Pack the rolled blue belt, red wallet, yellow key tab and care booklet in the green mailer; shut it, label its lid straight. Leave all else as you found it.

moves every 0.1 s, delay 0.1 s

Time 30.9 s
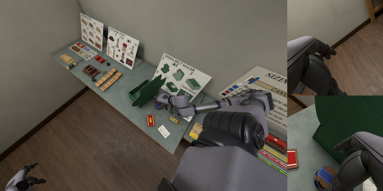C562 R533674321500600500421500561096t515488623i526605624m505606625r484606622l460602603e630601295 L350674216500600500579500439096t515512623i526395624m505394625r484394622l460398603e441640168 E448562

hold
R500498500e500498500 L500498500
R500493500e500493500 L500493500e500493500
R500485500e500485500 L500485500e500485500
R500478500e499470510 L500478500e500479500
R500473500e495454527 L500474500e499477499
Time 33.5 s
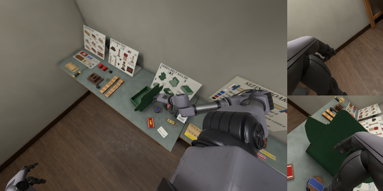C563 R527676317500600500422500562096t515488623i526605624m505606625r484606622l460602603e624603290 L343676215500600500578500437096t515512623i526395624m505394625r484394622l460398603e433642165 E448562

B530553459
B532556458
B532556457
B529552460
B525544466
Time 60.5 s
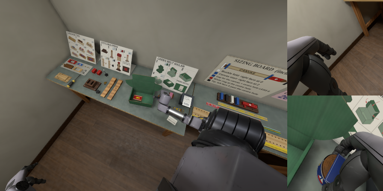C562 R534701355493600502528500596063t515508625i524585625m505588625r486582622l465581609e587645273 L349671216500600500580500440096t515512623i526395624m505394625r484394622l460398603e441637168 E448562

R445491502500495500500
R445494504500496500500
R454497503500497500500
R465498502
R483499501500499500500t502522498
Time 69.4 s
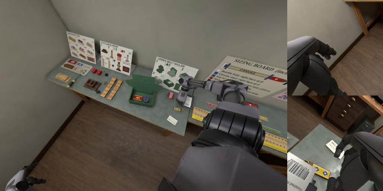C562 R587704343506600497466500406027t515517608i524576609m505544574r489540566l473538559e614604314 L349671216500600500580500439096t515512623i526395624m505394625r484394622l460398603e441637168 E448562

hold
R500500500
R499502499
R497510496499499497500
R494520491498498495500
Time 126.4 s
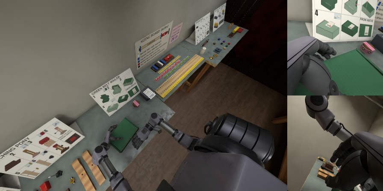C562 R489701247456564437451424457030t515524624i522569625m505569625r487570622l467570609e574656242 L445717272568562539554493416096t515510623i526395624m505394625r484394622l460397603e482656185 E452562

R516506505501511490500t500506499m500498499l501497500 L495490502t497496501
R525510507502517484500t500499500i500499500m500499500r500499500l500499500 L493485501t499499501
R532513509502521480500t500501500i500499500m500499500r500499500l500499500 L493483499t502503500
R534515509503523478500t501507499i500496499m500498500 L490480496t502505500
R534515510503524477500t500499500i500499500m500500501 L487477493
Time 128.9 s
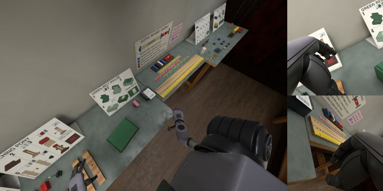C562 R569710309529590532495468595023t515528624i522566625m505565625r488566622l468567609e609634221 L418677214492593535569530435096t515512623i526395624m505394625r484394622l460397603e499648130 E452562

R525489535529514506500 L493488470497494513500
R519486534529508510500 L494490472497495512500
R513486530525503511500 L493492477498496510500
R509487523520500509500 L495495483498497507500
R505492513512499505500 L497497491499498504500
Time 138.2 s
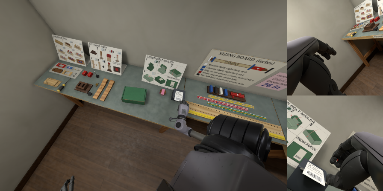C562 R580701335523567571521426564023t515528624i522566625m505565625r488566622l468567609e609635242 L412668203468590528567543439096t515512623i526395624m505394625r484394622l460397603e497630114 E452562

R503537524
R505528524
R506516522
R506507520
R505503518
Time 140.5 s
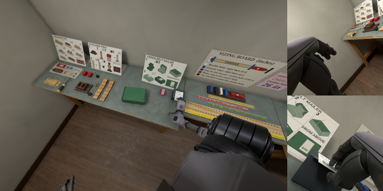C562 R583716351523567571521426564012t515532624i521559625m505559625r488558622l470558610e599643257 L411667203468590529567543439096t515512623i526395624m505394625r484394622l460397603e497630114 E452562

Rt500503501i500495500m500496501r500495500
Rt500503501i500499500m500500501r500496500
Rt500504501m500501500
Rt500504499i500497499m500498499r500497500l501497500
R501500500t500507497i500494498r500498499
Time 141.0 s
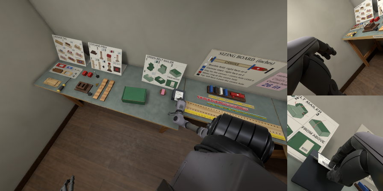C562 R583715351523567571521426564006t515535625i521555626m505557626r489552622l471553610e599643257 L411668203468590529567543439096t515512623i526395624m505394625r484394622l460397603e497630114 E452562

R500493499m500497499
R500484498t501509497i499493498m500496499r500497499l500498500
R499474496m500496499r500498499
R498468492t501507498i499493498
R497459490t501507498m500497499r500499500
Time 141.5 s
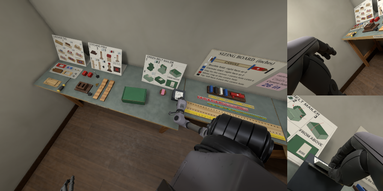C562 R583707349523567571521426564000t515540623i521551625m505553625r489549621l472549610e606639254 L411667203468590529567543439096t515512623i526395624m505394625r484394622l460397603e496630114 E452562

R496451490
R488450491
R478453494i499494498
R464468501501499500500r500499500
R452484508501498500500
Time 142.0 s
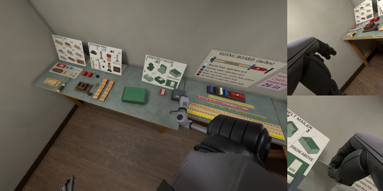C562 R578686345522568570521426564000t515540623i521551625m505552625r489549621l472549610e615631251 L412668203468590529567543439096t515512623i526395624m505394625r484394622l460397603e496630114 E452562

R445495513501497500500
R444498514
R446499514500498500500
R444499513500497500500
R445499513500497500500t501508498m500496499r500499500
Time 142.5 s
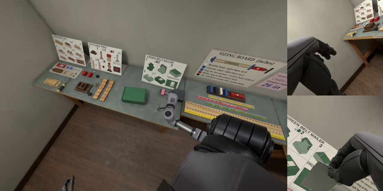C562 R548681352520567572518426564000t515539623i521550625m505552625r489548621l472549610e590647250 L411667203468590528567543439096t515512623i526395624m505394625r484394622l460397603e497630114 E452562

R446499513500497500500
R445499514
R444499514500497500500i499493497m500496498r500499499
R445499513500497501500
R445499513499497501500
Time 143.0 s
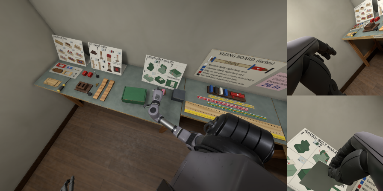C562 R519681359517567573515425565000t515539624i521550625m505551625r489546621l472549610e565654255 L411667203468590528567543439096t515512623i526395624m505394625r484394622l460397603e497630114 E452562

R445499513
R445498514500497500500
R445499513500497500500
R446499513500497500500
R453499511
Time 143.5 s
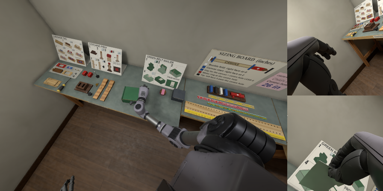C562 R491680366514567573513426566000t515539624i521550625m505551625r489546620l472549610e540652265 L412668203468590528567543439096t515512623i526395624m505394625r484394622l460397603e497630114 E452562

R465499509499498501500
R480500505
R493500502500499500500
hold
R501500500t500508497m500495497r500501500
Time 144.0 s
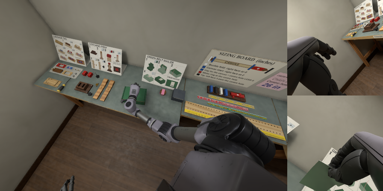C562 R478680369513567573511426566000t515539624i521550625m505551625r489546620l472549610e532650269 L411667203468590529567543439096t515512623i526395624m505394625r484394622l460397603e497630114 E452562

hold
hold
hold
hold
hold
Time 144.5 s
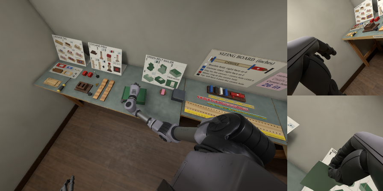C562 R478680369513567573511426566000t515539624i521550625m505551625r489547621l472549610e532650269 L411667203468590529567543439096t515512623i526395624m505394625r484394622l460397603e497630114 E452562

hold
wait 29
Rt502508498m500495497r500501500
hold
hold
hold
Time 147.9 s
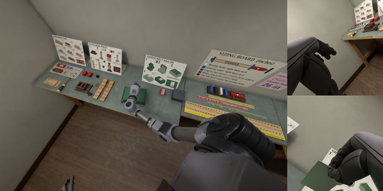C562 R478680369513567573511426566000t515539624i521550625m505550624r489548621l472549610e532650269 L411667203468590529567543439096t515512623i526395624m505394625r484394622l460397603e497630114 E452562

hold
hold
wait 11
Rt500509497r500501500
hold
hold
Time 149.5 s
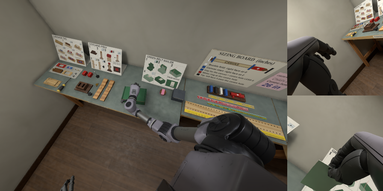C562 R478680369513567573511426566000t515539624i521550625m505550624r489549621l472549610e532650269 L411667203468590529567543439096t515512623i526395624m505394625r484394622l460397603e497630114 E452562

hold
hold
hold
hold
R499509494500499502500
R498519488500498504500
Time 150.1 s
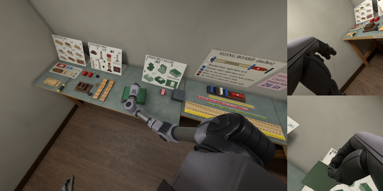C562 R478680369512567573511426566000t515539624i521550625m505550624r489549621l472549610e532650269 L411667203468590529567543439096t515512623i526395624m505394625r484394622l460397603e497630114 E452562

R499524489
R500523496
R500517501
R500514499
R499513496496500501500
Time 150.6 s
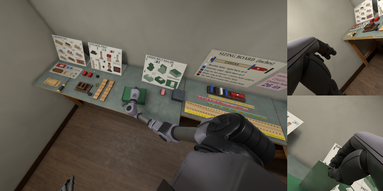C562 R477691366509567574513426566000t515539624i521550625m505550624r489549621l472549610e532650269 L411667203468590529567543439096t515512623i526395624m505394625r484394622l460397603e497630114 E452562

R499514494492500501500
R499517492487500502500
R498519491484500502500
R498513493488500502500
hold
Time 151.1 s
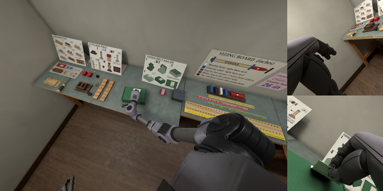C562 R476700362507581559515441579000t515539624i521550625m505550624r489549621l472549610e530650267 L411667203468590529567543439096t515512623i526395624m505394625r484394622l460397603e497630114 E452562

hold
hold
hold
hold
hold
R500507497493500501500t501505499i500496499m500497499
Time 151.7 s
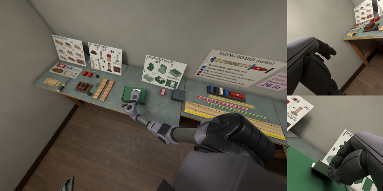C562 R476700362506581558515441580000t515539624i521550625m505550624r489549621l472549610e530650266 L411667203468590529567543439096t515512623i526395624m505394625r484394622l460397603e497630114 E452562

R499513493485500502500t500501500i500499500m500499500
R499513493481500503500t500499500i500501500m500501500
R499509496481500503500r500501500l500501500
R500505502480500503500t500499500i500501500m500501500r500502500l500502500
R501501506480500502500i500501500m500502500r500502500
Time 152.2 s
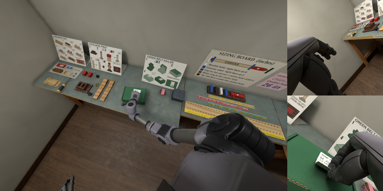C562 R476706358502594535517466592000t515537624i521552625m505552625r489550621l472549610e529649266 L411667203468590529567543439096t515512623i526395624m505394625r484394622l460397603e497630114 E452562

R501499508480500502500t500496500i500504500m500505500r500505500l499504500
R501501507481500502500t500492499i501512499m500510500r499508500l498508500
R501502506481500502500t500487499i501512500m500512501r499512501l496517501
R501502506481499502500t500483499i501514500m500513501r499515501l496517500
R501502507480499502500t500482499i501512501m500512501r499510501l498511500
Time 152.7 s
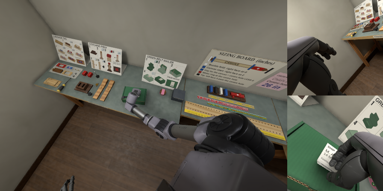C562 R476707361498600501517500598021t515527624i522563625m505563625r488561621l469562610e526646276 L411667203468590529567543439096t515512623i526395624m505394625r484394622l460397603e497630114 E452562

R501503507480499502500t500481498i501512500m500512500r499510500l498511499
R500504506480500502500t500487500i501511500m500511500r499511500l498511500
R500504506482500502500t500494501i501511500m500511500r499512500l498511500
R500504508486499501500i501509500m500509500r499513500l498508500
R501504510492499501500t500501501l499505500
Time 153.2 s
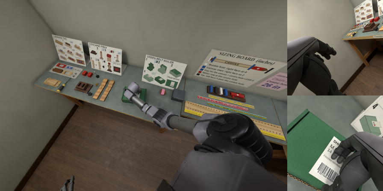C562 R476708362495595470516531594058t515506623i523580625m505579626r487577622l465579610e523641288 L411667203468590529567543439096t515512623i526395624m505394625r484394622l460397603e497630114 E452562

R501505505499500500500t500502500i501506500m500504500l499504500
R501504499503501499500i501508500m500505500
R501504494504500499500t500501500i501511500m500506500
R501504494504500499500i501511500m500506501
R500504495504500499500i501511500m500506501
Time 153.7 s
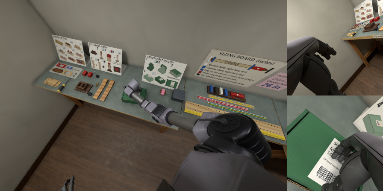C562 R476709364495595468515533593059t515508624i524581625m505584624r486586621l464586610e523639290 L411668203468590529567543439096t515512623i526395624m505394625r484394622l460397603e497630114 E452562

R500503495503500499500i501511500
R501504495503500500500i501510500
R500504494503500500500i501509500
R500504494503500499500
R500504494502500499500m500501501
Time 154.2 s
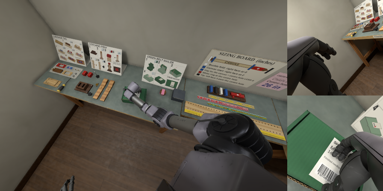C562 R476709362496597474515526595064t515508624i524587625m505588625r486586621l464586610e523642286 L412668203468590529567543439096t515512623i526395624m505394625r484394622l460397603e497630114 E452562

R500504495502500500500
R500503495502500500500i500504500m500498501
R501500496504501499500i500502500
R501496499506501499500i500500501m500497500
R501495508509500499500i500496500
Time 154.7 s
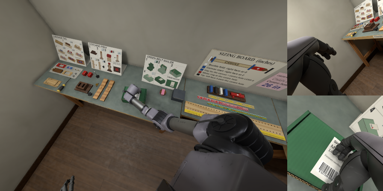C562 R476709361497598481516520597066t515508624i525592625m505587626r486586621l464586610e524643283 L411667203468590529567543439096t515512623i526395624m505394625r484394622l460397603e497630114 E452562

R502497515511500498500i499494500
R503503515512500498500
R502508511512500498500
R501511505i500499500
R500509501503500500500
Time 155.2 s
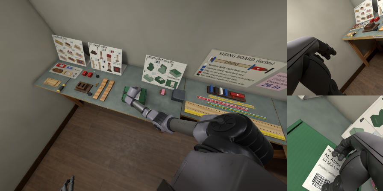C562 R477710368500600499516501599063t515508624i524586626m505586626r486586621l464586610e524643282 L412667203468590528567543439096t515512623i526395624m505394625r484394622l460397603e497630114 E452562

R500505501
hold
Rm500501500
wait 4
Rm500502500
hold
hold
Rm500501501
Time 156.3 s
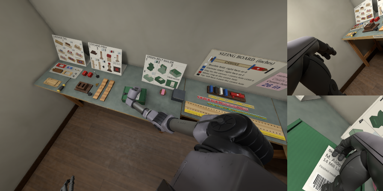C562 R477711368500600501517499599062t515508624i524585625m505585625r486586621l464586610e524643282 L411667203468590529567543439096t515512623i526395624m505394625r484394622l460397603e497630114 E452562

Rm500501501
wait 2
R500496498t500496500i500504500m500505500r500504500l499503499
R501485498t500493500i501507500m500510500r499507500l499506498
R503474495t500490500i501510500m500511500r499510500l498509497
R508468490t500489500i501510500m500510500r499510500l498509497
R513465483t500489500m500509500r499509500l498508497
R517462477t500490499i501507500m500509500r499507500l498507496
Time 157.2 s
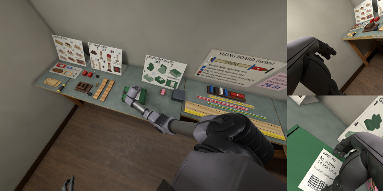C562 R479702366500600501516499599084t515498624i525596626m505597626r485596622l462595607e527646279 L411667203468590529567543439096t515512623i526395624m505394625r484394622l460397603e496630114 E452562

R518461474r499506500
R519460473i501505499r500505500
R517466477
R513473482
R508483489
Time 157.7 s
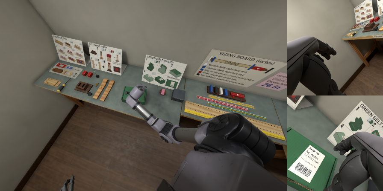C562 R488682354499600501516499599096t515488623i526605625m505606626r484606622l460602603e534651266 L412667203468590529567543439096t515512623i526395624m505394625r484394622l460397603e496630114 E452562

hold
R500499499
hold
hold
hold
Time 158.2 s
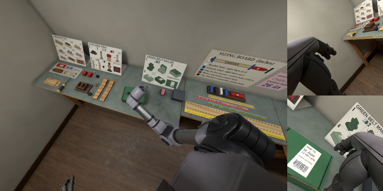C562 R490678351500600501516499599096t515488623i526605625m505606626r484606622l460602603e535651264 L411667203468590529567543439096t515512623i526395624m505394625r484394622l460397603e497630114 E452562

hold
hold
hold
hold
hold
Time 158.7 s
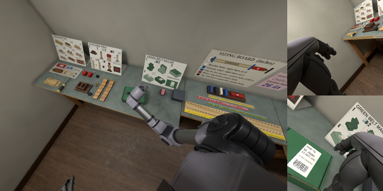C562 R490678351500600501516499599096t515488623i526605625m505606626r484606622l460602603e535651264 L411667203468590529567543439096t515512623i526395624m505394625r484394622l460397603e497630114 E452562

hold
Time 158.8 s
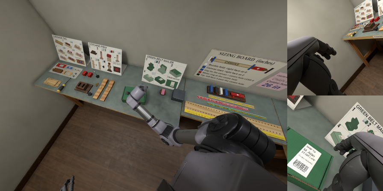C562 R490678351500600501516499599096t515488623i526605625m505606626r484606622l460602603e535651264 L411667203468590529567543439096t515512623i526395624m505394625r484394622l460397603e497630114 E452562

hold
hold
hold
hold
hold
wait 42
done
